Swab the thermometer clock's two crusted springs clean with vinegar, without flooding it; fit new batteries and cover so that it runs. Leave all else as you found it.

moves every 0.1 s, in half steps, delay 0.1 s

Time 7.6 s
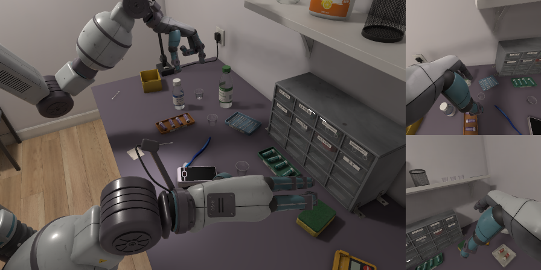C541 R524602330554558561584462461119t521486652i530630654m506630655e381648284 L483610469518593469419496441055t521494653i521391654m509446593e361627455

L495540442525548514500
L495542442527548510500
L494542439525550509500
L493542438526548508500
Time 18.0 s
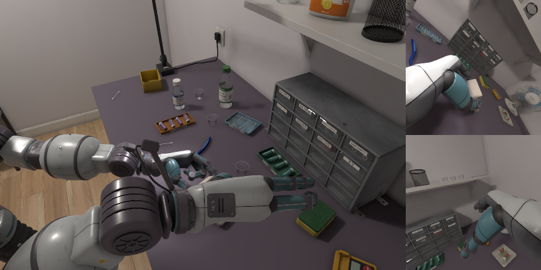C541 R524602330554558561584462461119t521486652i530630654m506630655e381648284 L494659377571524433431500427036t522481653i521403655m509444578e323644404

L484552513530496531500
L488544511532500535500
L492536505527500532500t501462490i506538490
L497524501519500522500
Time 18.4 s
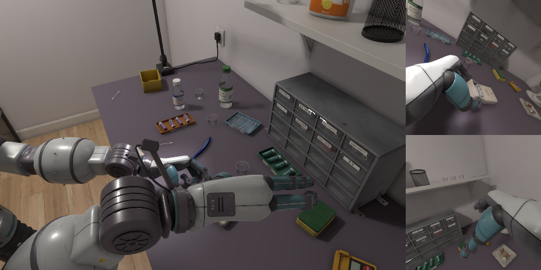C541 R524602330554558561584462461119t521486652i530630654m506630655e381648284 L490670380563551442433500426036t522480653i521404655m509444578e323644401

L501514498511500512500
hold
L500506500
hold
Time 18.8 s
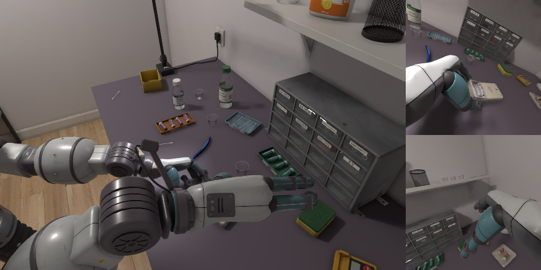C541 R524602330554558561584462461119t521486652i530630654m506630655e381648284 L490672380561557445433500426036t522480653i522404655m509444578e324645399

hold
hold
hold
hold
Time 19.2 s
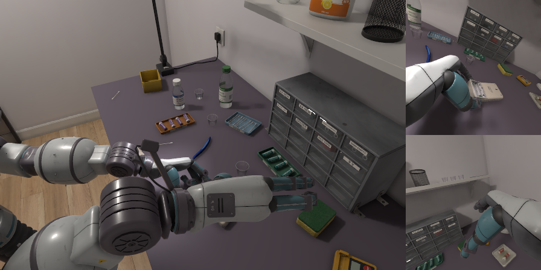C541 R524602330554558561584462461119t521486652i530630654m506630655e381648284 L490672380561557445433500426036t523480653i522403655m509444578e324645400

hold
hold
hold
hold
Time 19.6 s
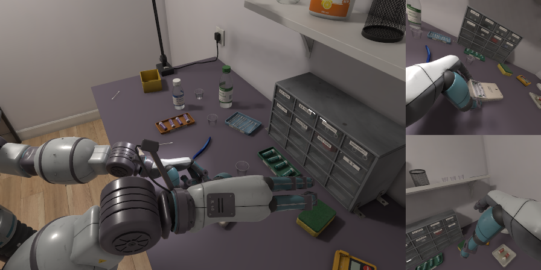C541 R524602330554558561584462461119t521486652i530630654m506630655e381648284 L490672380561557445433501426036t523480653i522403655m509444578e324645400

hold
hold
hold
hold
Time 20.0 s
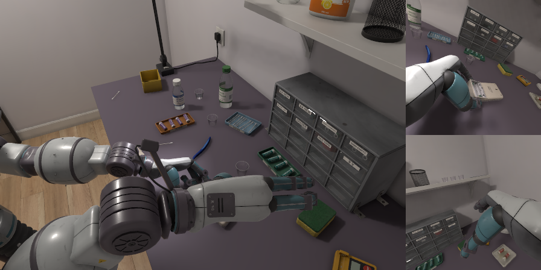C541 R524602330554558561584462461119t521486652i530630654m506630655e381648284 L490672380561557445433501426036t523480653i522403655m509444578e324645400

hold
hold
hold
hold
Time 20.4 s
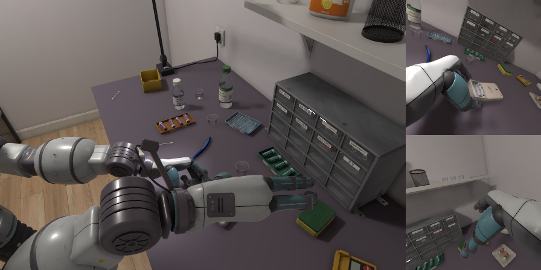C541 R524602330554558561584462461119t521486652i530630654m506630655e381648284 L490672380561557445433501426036t523480653i522404655m509444578e324645400

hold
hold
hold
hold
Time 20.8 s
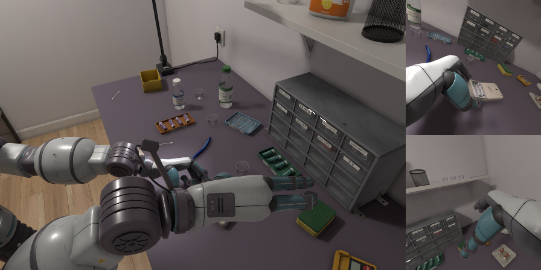C541 R524602330554558561584462461119t521486652i530630654m506630655e381648284 L490672380561557445433500426036t523480653i522404655m509444578e324645400

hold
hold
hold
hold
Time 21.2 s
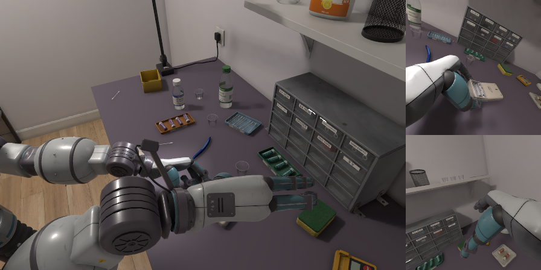C541 R524602330554558561584462461119t521486652i530630654m506630655e381648284 L490672380561557445433500426036t523480653i522404655m509444578e324645400

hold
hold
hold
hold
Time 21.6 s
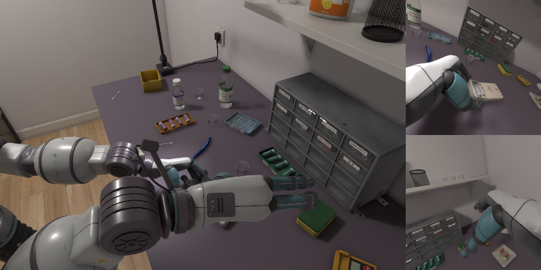C541 R524602330554558561584462461119t521486652i530630654m506630655e381648284 L490672380561557445433500426036t523480653i522404655m509444578e324645400

Lt500464491i505537490
L500504500t500482497i502518497
L500502500t500501500i500500501
Li500499500
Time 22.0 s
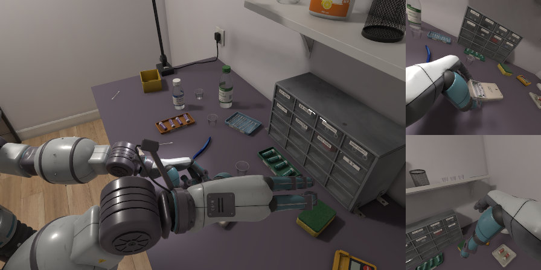C541 R524602330554558561584462461119t521486652i530630654m506630655e381648284 L490672380561557445433500426037t523481653i522403655m509444578e324645400

hold
Lt499500500i500500499
Lt500501500i500499500
Lt499505500i500496500m500500502
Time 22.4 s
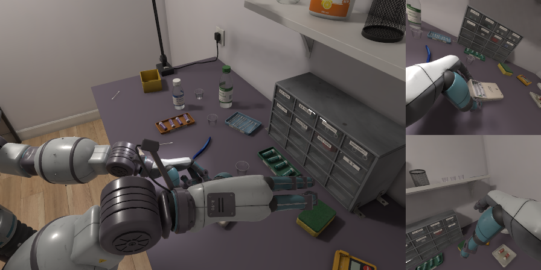C541 R524602330554558561584462461119t521486652i530630654m506630655e381648284 L490672380561557445433500426040t523483653i522401654m509444578e324645400

Lt499509499i500491500m500501507
Lt499511500i500489500m500502509
Lt499506500i500493500m500502509
Li500499500m500500507
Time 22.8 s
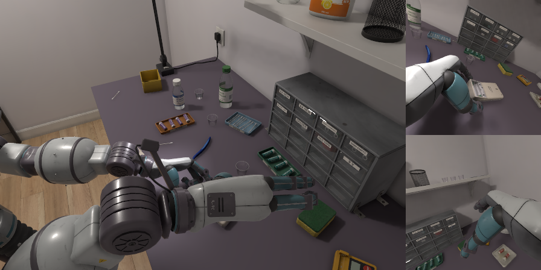C541 R524602330554558561584462461119t521486652i530630654m506630655e381648284 L490672380561557445433500426055t522493653i522390655m509446587e324645400

L500498500m500500505e500500512
L496492502t500499500m500500504e499498521
L494486506m500500502e497496527
L488470511
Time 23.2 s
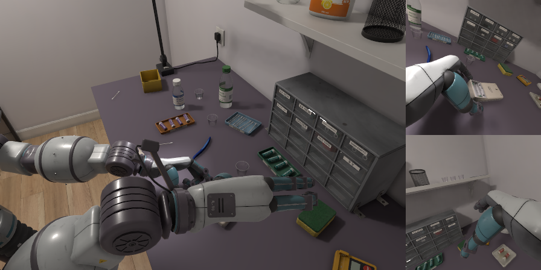C541 R524602330554558561584462461119t521486652i530630654m506630655e381648284 L490670381561557445433500426053t521493653i522392655m509446593e324644403

L483460515
L480452516
L480454516
L486466515
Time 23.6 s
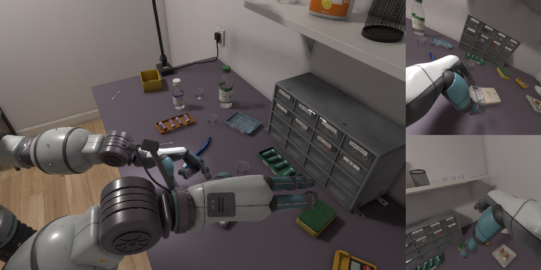C541 R524602330554558561584462461119t521486652i530630654m506630655e381648284 L486661384561557445433500426053t521492653i522392655m509446593e321643407

L492480509
L497490505
hold
hold
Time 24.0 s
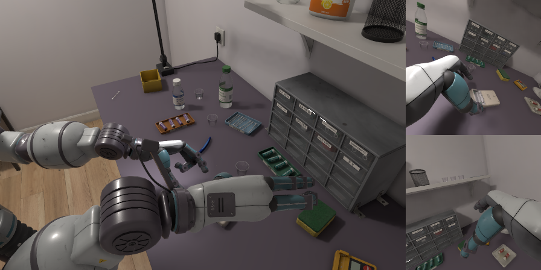C541 R524602330554558561584462461119t521486652i530630654m506630655e381648284 L485658385561557445433500426053t521492653i522392655m509446593e320642409

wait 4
Li500499500
Lt500505501i499494501
Lt500513501i499486500
Lt500518499i500482498
Lt500516498i500486498
Li501492498
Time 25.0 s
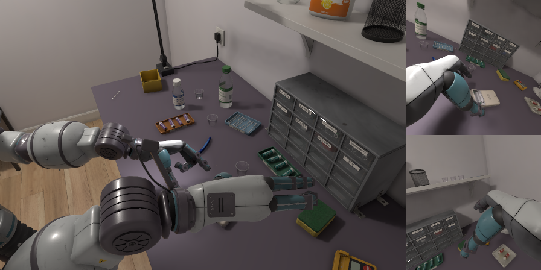C541 R524602330554558561584462461119t521486652i530630654m506630655e381648284 L485658385561557445433500426076t521507653i521376654m509446593e320642409

hold
hold
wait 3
Ri498500500m500490500
Ri496500500m500463493
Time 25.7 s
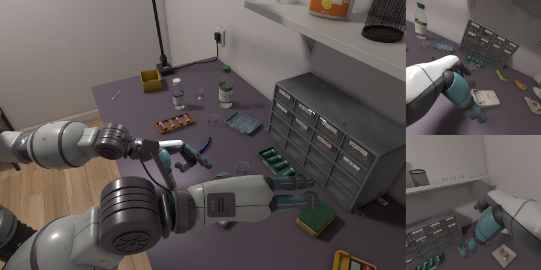C541 R524602330554558561584462461119t521486652i530630654m506630655e381648284 L485658385561557445433500426084t521514652i522372653m509446593e320642409

Ri493500499m501435468
Ri493500499m502438449
Rm503462447
Rm502487468
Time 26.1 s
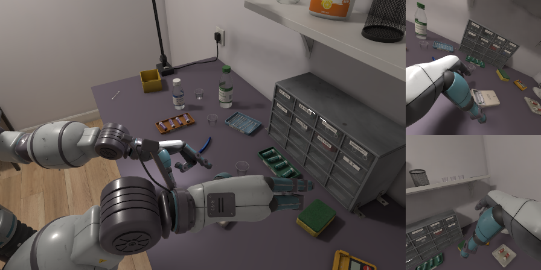C541 R524602330554558561584462461088t521486652i522629653m507561615e381648284 L485658385561557445433500426084t521514652i522372653m509446593e320642409

hold
Rm500499496
hold
Rm500500499
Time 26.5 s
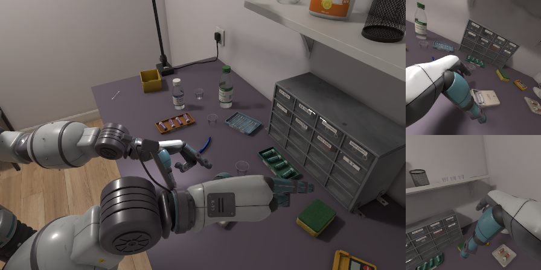C541 R524602330554558561584462461085t521486652i521629653m508554593e381648284 L485658385561557445433500426084t521514652i522372653m509446593e320642409

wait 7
R499510504499496502500t500503501i500491502e504498476 L495500504502498504500t500493502i499503501
R500522512501490503500t500506501i500487502e509496442 L488500511505494508500t500490501i499506501
R500544522503478507500t500509501i500485501e519490398 L479500522508486513500t500487501i499509501
R500564529503468509500t500510500i500488500e528484380 L469502530512480518500t500488500i500510500e485504450
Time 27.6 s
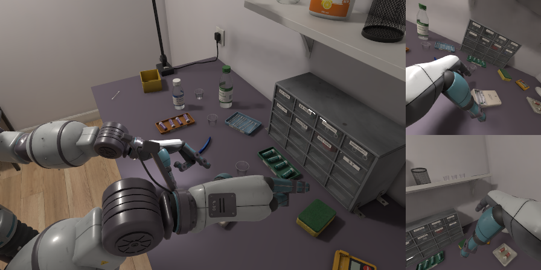C541 R524605332551559563586464465076t522490653i521619655m508554593e383647273 L483658387560561448435499424073t521506654i521378655m509446593e318642406

R500578536504460512500t500510500i500495500e540474369 L458502539517472525500t500490500i500507499e490502465
R498588547503454514500t500511500i500497500 L451504549520466532500t500490500e499500494
R498588551502450516500t500511502i501488501m500500498 L448502557520464535500t500490499i500504499e512502508
R497584553501448517500t500502500i500499500m501500500 L449504560518464538500t500490494i500506500e523506513
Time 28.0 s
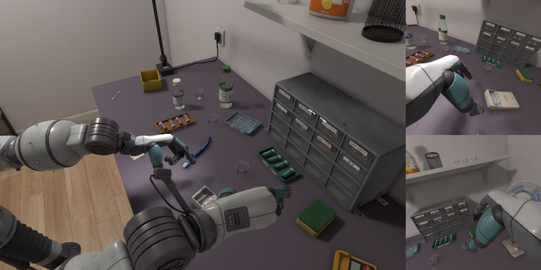C541 R522622342525561575596472491059t522503653i521611654m508554593e394640247 L474659397556576468452499412056t521493653i521388655m509446593e317642402

R496582550501448517500t500501500i500501500m500500501 L447506559515464539500t501489487i500509496e533508515
R496574550499450516500m500500501e613438426 L449502560513464539500t502490483i501511491e543510504
R493574551499450516500e610448460 L447508559511464541500i502510486e552510515
R491572554497448515500i500501500e603462496 L448508557509464542500t502494491i503509484e559510519
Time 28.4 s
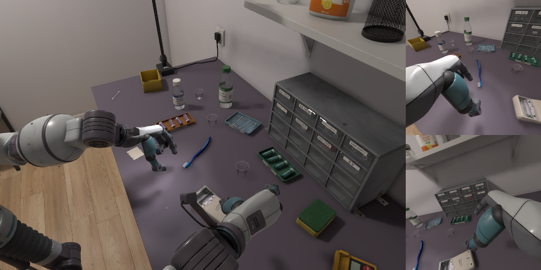C541 R519639353490563577595483526055t522506653i521609655m508554593e416629231 L462661410540591489477498403035t523479639i522401649m509446593e324644405

R488574554495448516500e593478525 L449512560506464542500t501493496i503509489e559510508
R484572554495450516500 L452512559503464543500t500490498i502509494e560512492
R482566550494454513500 L456512550501468539500t500491500i501510499e554510490
R480558545493458510500 L464510541501472532500t500494500i501505500
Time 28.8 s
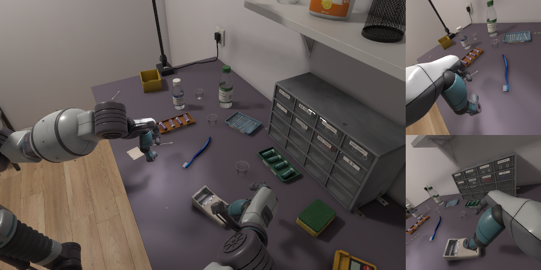C541 R515654363457562566581494558056t522506653i521610655m508554593e433626239 L450663422515599499503498400021t524470633i525412635m509446593e334646405

R485540533496470507500 L473508530501480524500i500505500e533506479
R490526522497480505500 L484504521500488514500t500501500i500504500e524508460
R495512511 L492502509500494507500t500501500e513506465
Lt500499500i500502500e505502484
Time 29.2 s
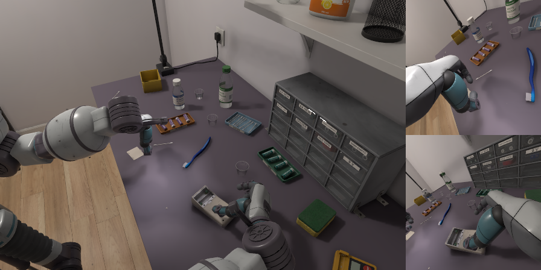C541 R512662369442562554568500573056t522506653i521610655m508554593e439626247 L445665428501600499516499401014t524466634i526419635m509446593e339647399

L500498500502500501500t500500499i500502499
Lt501494498i501506498m500500498
Lt500498500i500500501m500500501
R500500500 Lt500497499i500502499m500500499
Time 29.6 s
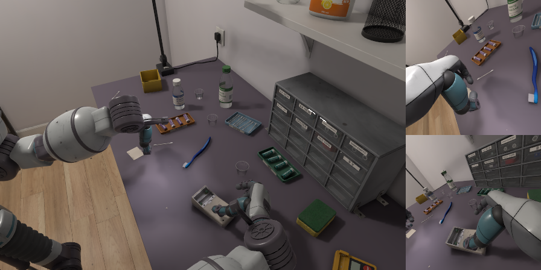C541 R511662369442562553568500573056t522506653i521610655m508554593e439626247 L445665428500600500516500401009t524464632i526423634m509446592e339647399

L500500500t499500501i499497501m500500501
Li500498500
Lt500501501
hold
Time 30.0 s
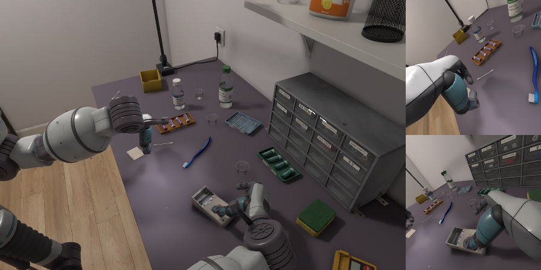C541 R511662369442562554568500573056t522506653i521610655m508554593e439626247 L445665428500600500516500401010t524463633i526420635m509446593e339647399

R498502499
R488508492
R478518483
R474530481
R478540486
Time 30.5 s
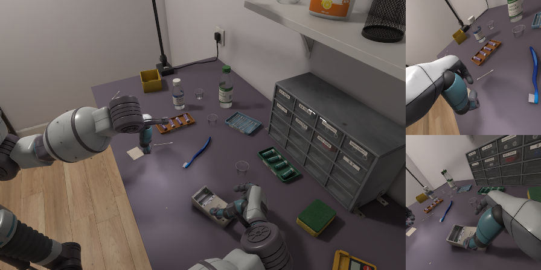C541 R509665367442562553568500573056t522506653i521610655m508554593e436627245 L445665428500600500516500401010t524464633i526420635m509446593e339647399

R488542492500498500500
R497538498
R500528500
R500520500
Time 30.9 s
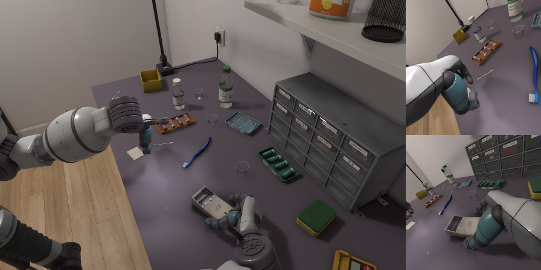C541 R507672366442562553567500574056t522506653i521610655m508554593e434629246 L445665428500600500516500401010t524464633i526420635m509446593e339647399

R498514499
Rt497500500
Ri498500500
Rt495500500i497500500
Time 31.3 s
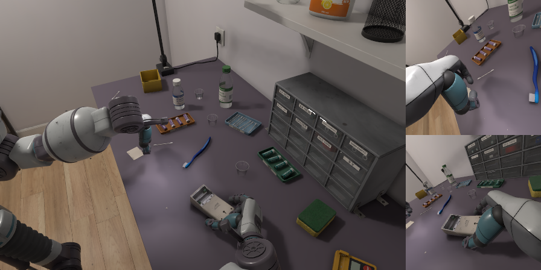C541 R507673366442561554567499574056t525506654i523610655m508554593e434629247 L444665428500600500516500401010t524464633i526420635m509446593e339647399

Rt494500499
hold
R497508501t496503500i498496500
R498504499t497507500i498493500
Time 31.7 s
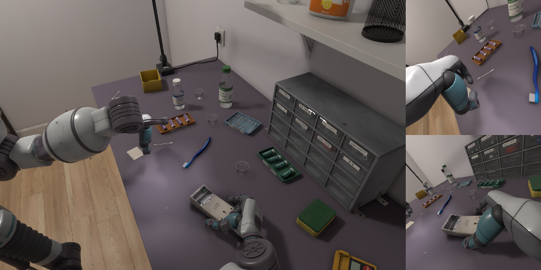C541 R507673366442561554568499574056t524506653i523610655m508554593e434629246 L444665428500600500516500401010t524464633i526420635m509446593e339647399

R499502497t497510500i498489499
R499498497t498512500i499489500
R499498497t498511500i499489500
Rt499510500i500490500
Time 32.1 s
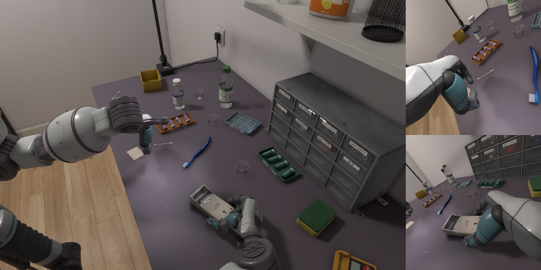C541 R507673365442562553567499574042t522515653i522600655m508554593e434629246 L444665428500600500516500401010t524464633i526420635m509446593e339647399

Rt499499500i500497500
Rt500511499i501487499m500500498
Rt501523496i503475496m500499496
Rt502533493i504468493
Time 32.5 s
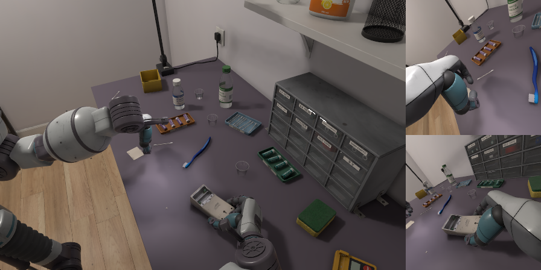C541 R507673365442562553567500574038t522517653i522597655m508554592e434628246 L445665428500600500516500401010t524464633i526420635m509446593e339647399

Rm500500496
Rt503534492i505465491m500500496
Rm500500496
Rm500500496
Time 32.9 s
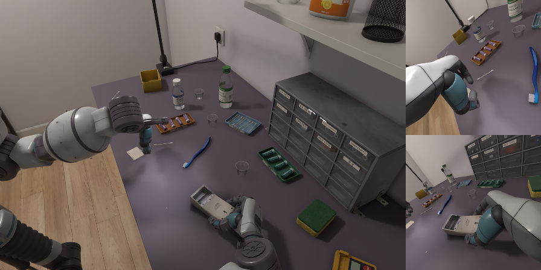C541 R507673365442562553567500574036t522519653i521596655m509554587e434628246 L445665428500600500516500401010t524464633i526420635m509446593e339647399

Ri505466492m500500496
hold
Rm500500496
hold
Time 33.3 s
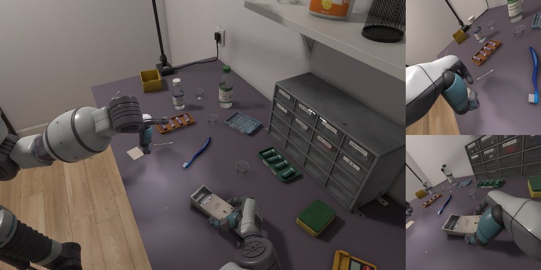C541 R507673365442562553567500574036t522519653i522596655m509554582e434628246 L445665428500600500516500401010t524464633i526420635m509446593e339647399

hold
Rm500502498 L504504505
L510508511
L521514523
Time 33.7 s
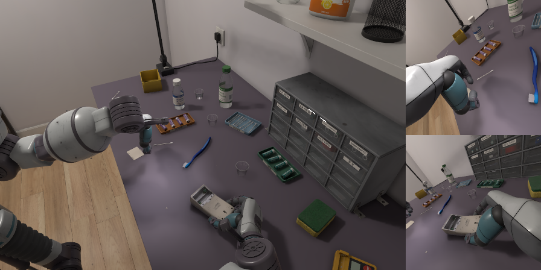C541 R507673365442562553567500574036t522519653i522596655m509555579e434628246 L445665429501600500516500401010t524464633i526420635m509446593e340647399

L531522537
L540530548
L546532554
L544532550e533498526
